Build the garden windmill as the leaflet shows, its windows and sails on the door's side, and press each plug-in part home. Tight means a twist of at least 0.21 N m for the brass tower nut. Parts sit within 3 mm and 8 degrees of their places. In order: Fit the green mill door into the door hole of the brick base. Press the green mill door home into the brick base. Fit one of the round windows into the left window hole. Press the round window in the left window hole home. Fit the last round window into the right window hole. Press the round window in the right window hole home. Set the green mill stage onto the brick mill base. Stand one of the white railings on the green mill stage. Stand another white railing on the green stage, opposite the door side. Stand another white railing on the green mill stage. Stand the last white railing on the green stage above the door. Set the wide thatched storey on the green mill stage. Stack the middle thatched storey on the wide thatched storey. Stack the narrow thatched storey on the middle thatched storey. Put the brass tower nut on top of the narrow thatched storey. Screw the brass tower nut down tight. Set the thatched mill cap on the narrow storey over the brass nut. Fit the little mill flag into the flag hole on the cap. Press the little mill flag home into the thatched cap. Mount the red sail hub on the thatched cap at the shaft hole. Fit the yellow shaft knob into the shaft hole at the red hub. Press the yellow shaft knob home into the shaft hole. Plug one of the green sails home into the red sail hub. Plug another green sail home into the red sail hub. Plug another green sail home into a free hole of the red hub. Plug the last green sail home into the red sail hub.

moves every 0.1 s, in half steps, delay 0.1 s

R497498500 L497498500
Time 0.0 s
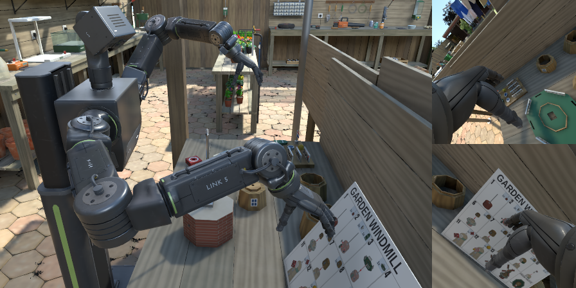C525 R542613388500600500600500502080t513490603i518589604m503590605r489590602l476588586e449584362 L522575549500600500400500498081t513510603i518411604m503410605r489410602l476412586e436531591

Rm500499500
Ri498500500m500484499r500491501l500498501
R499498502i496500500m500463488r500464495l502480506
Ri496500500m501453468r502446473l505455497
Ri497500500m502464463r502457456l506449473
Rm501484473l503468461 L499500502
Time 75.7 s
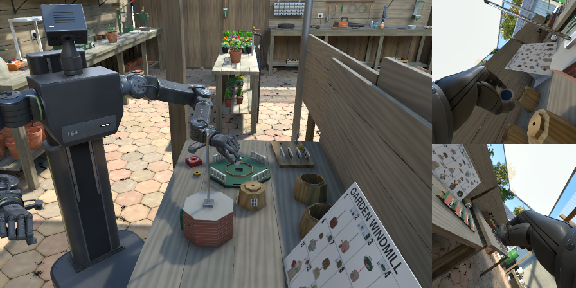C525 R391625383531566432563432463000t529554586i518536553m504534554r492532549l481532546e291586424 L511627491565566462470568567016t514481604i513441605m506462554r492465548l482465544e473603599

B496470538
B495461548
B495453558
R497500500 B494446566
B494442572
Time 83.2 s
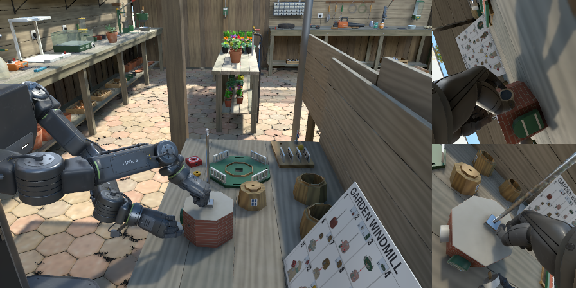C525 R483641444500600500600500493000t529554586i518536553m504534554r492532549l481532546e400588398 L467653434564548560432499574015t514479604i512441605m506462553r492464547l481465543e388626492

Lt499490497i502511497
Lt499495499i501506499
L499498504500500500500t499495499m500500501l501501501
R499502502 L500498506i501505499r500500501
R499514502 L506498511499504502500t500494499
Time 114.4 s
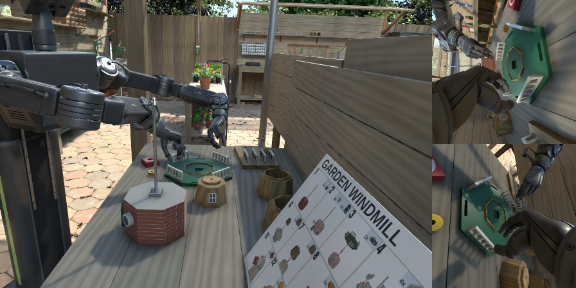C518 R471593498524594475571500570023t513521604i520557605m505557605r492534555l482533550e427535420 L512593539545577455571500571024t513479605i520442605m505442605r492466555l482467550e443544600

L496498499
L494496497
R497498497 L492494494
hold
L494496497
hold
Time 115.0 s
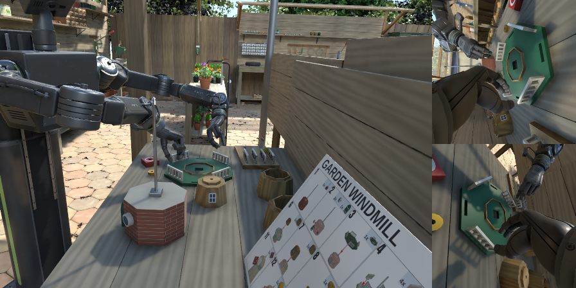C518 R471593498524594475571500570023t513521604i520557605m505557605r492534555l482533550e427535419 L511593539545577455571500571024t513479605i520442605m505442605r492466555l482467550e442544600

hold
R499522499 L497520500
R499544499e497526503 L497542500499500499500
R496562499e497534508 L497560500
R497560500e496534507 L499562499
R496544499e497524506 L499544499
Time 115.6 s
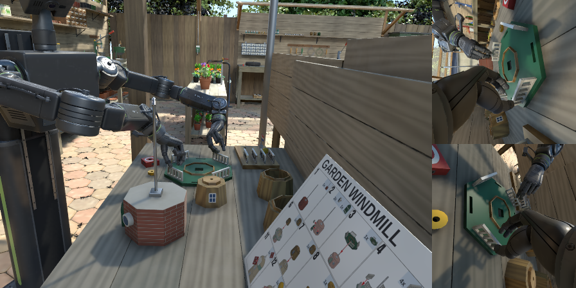C518 R471600497524594475571500570024t513521604i520557605m505557605r492534555l482533550e427538420 L511600539546576454571500571024t513479605i520442605m505442605r492466555l482467550e442546599

R497522500503498500500
L497506500
hold
R497498500500500500500 L497498500
hold
hold
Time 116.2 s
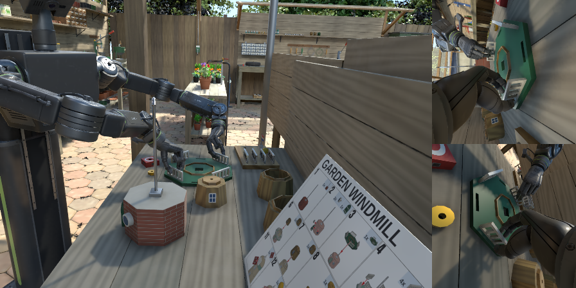C518 R471604498524594476570500571024t513521604i520557605m505557605r492534555l482533550e426542420 L511604539546576454571500571024t513479605i520442605m505442605r492466555l482467550e443549598

Rt500504500i500495500m500495500 Lt500494500i500504500m500505500
hold
Ri500495500m500495500 Lt500494500i500504500m500505500
Rt500503500i500495500m500495500 Lt500495500i500504501m500505500
Ri500495500m500495500 Lt500495500i500504500m500505500
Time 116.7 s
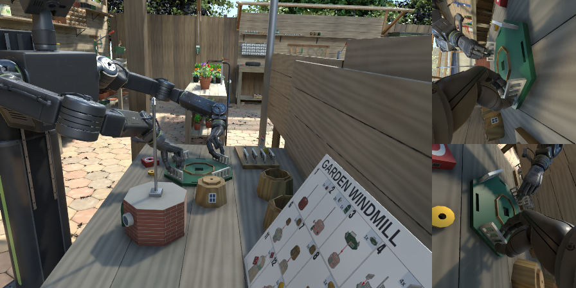C518 R471604498524594476570500571015t513524604i520553605m505552605r492534555l482533550e427542421 L511604539546576454571500571014t513473605i520446605m505447605r492466555l482467550e443549598

Rt500503501i500495500m500495500 Lt500495500i500505500m500505500
Rt500503501i500495500m500495500 Lt500495500i500506500m500506500
Rt500504500i500495500m500495500 Lt500500499i500505500m500506500
Rt500506500i500495500m501500500 Li500506500m500501500
Rt500506499i500500499m500500499 Lt500494498i500502499m500503498
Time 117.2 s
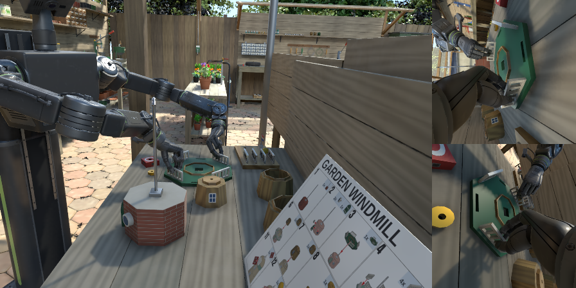C518 R471604498524594476570500571005t513528605i520546606m505546606r492534555l482533550e427542421 L511604539546576454571500571003t513469605i520453606m505453606r492466555l482467550e443549598

R497500497t500505500 Lt501486496i499504498m500505497r500500498l500500498
Rt500504498i499494498m500495498 Lt502481494i498506497m500508496
Rt501510496i498490497m500492497r500500498l501500498 Lt501482494i498507497r500500497l501500498
Rt501516493i497487496m499489496 Lm499509496l501499498
Rt501517493m499491496r500500497 Li498508497m498509495r500500498
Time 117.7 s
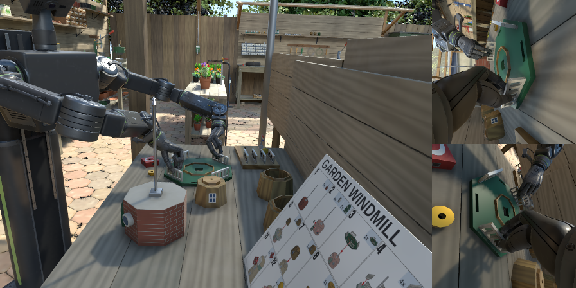C518 R471604498524594476570500571001t513532604i521545606m506545605r492534555l482533550e427542421 L511604539546576454571500571000t514466604i520454605m506454606r492466553l482467548e443549598

Rl501500498 Lm498510495r500500498l500500498
Rt501518493r500500498 Lt500484493r500500498l500500498
Rr500500498l500500498 Lt500483493i499509496r500500498
Rr500500498l500500498 Lr500500498l500500498
L497496500500500500500m501511494r500499498
Rr500500498l500500498
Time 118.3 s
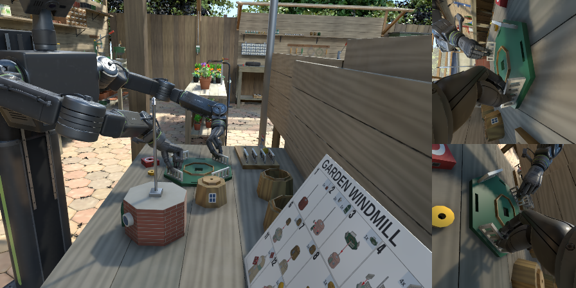C518 R471604498524594476570500571000t513532604i521544606m506544605r492534551l482533546e426542420 L511604539546576454571500571000t514466604i520454605m504453606r492466549l482466545e443549598

hold
R497492497 L497492500
R497468497r500501498l500501499 L496468499m497510495r500499499l500499499
R496440496 L496438496
R494414489 L494410489
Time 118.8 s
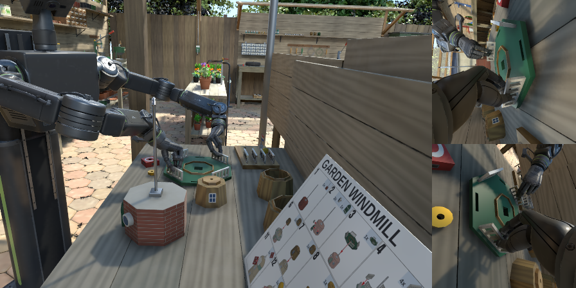C518 R471602498524594476571500571000t513532604i521544606m506544605r492534548l482534544e427541420 L511602539546576454571500571000t515466605i521454605m507454605r492465548l482466543e443548598

R492400477 L490396479
R489390463e490430459 L487388465
R486388449500500500500r499501499l500501499e482424448 L484386450e508478500
R483386441e473422442 L483386441e506490497
R483388438e466426441 L483386438e517488489
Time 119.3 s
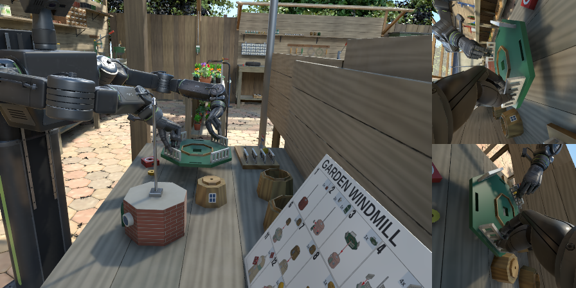C518 R469581491524594477570499571000t513532604i521544606m506544605r492535547l482535543e425529413 L509581532546576454571500571000t515466604i521454605m506454605r492464547l482466543e442541601

R482386436e462430442 L482384436
R483386435e458432446 L482384436t498483493i498508497r499499499l500499500
R483388435e453436448 L482384436
R482388436e449438449 L482384436
R482388436 L482384436e541478462
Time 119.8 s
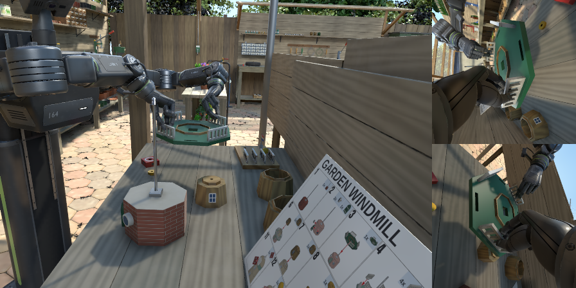C518 R467558478525594477570499571000t513532604i521544606m506544605r491535547l482535543e417514401 L506557519546577454571500571000t514466604i521454605m506454605r491464547l481465543e446538598

R482386436 L483384435e542466460
R483386435 L482384436e542448460
R482388434e445458465 L480384435e538438459
R482388434e438444469 L480384435e535430456
R480390429e436446470 L479388431e534426452
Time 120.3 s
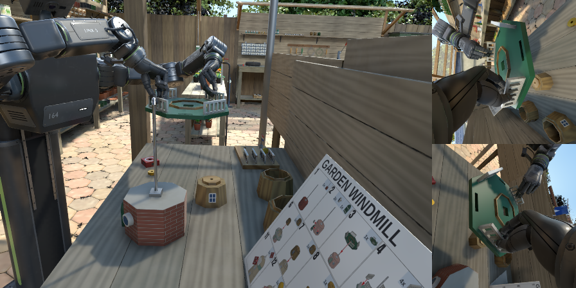C518 R463534465524594477570499571000t513532604i521544606m506544605r491535547l482535543e405503391 L503534506545577454571500571000t514466604i521454605m506454605r491464547l481465543e455530590

R479398422e428450470 L477396424e534426446
R476406414e426462469 L476404414e530426439
R475420404e424476466 L476416402e530432431
R472434392e419484465 L473430394
R470452385e421502460 L470448385
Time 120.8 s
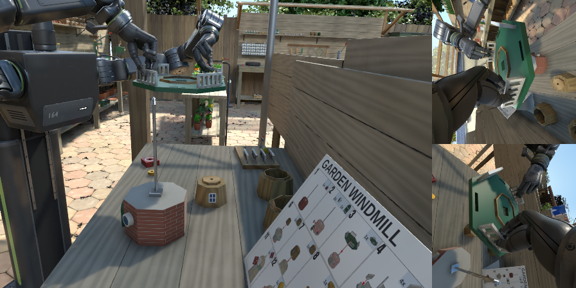C518 R459515447525594477570499571000t513532604i521544606m506544605r491535547l482535543e390494385 L499514489545577454571500571000t514466604i521454605m506454605r491464547l481465543e461515579

R469466378e424516460 L468466380
R468482377e424524460 L468480377
R468492374e424526466 L468492374t497484493
R468500374e428528470 L468498374
R469504378499500501500 L468502377
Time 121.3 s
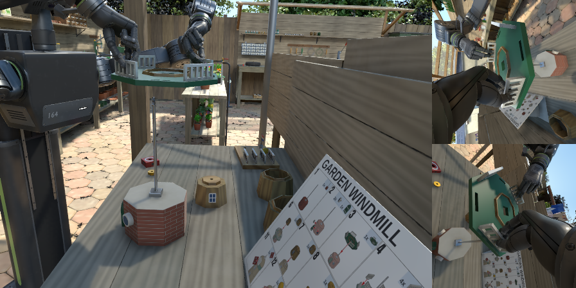C518 R454509422525594477570499571000t513532604i521544606m506545605r491535547l482535543e373496376 L493508464545577455571500571000t514466604i521454605m506454606r491464547l481465543e467507562

R472502395 L472504392
R477504418 L477506415
R484512448 L484514445
R490526473 L492528472e506518477
R497554492 L494556492e510536499
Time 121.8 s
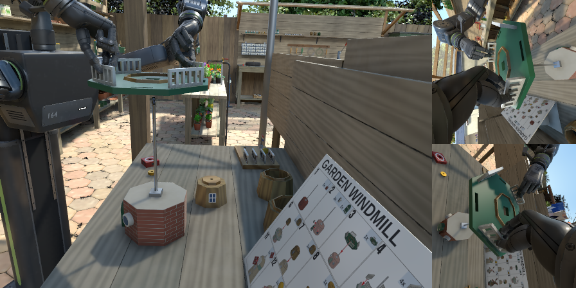C518 R449511402524594477570499571000t513532604i521544606m506544605r491535547l482535543e362503372 L488510444546577455571500571000t514466604i521454605m506454605r491464547l481465543e468504545

R497584500 L497584500e513554513
R500608503 L499608501e513562518
R497620503 L499620501e511564517
R497624503t501518492i497491496m499493497r500501500 L497626503e508562517
R496626504 L497626503
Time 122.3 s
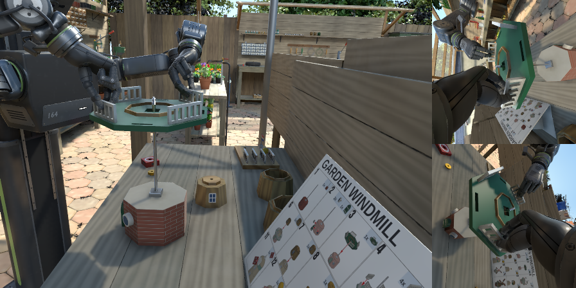C518 R449531401524594477570499571000t513532604i521544606m506544605r491535547l482535543e358510370 L488530443546576454571500571000t514466605i521454605m506454605r491464547l481465543e470514547

R497626506 L497626503
R497626506 L497626503
R499626504 L497628503
R497622503 L497626503
R497612503 L497612503
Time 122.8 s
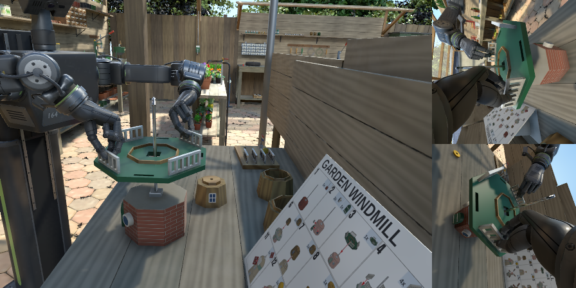C518 R449558402524594477571499571000t513532604i520543605m506544605r491536547l482535543e354519368 L488557443546576454571500571000t514467605i521455605m506454605r491464547l481465543e471527550

R497592503 L497594503
R497560503 L497560503
hold
R499508504 L497506503
hold
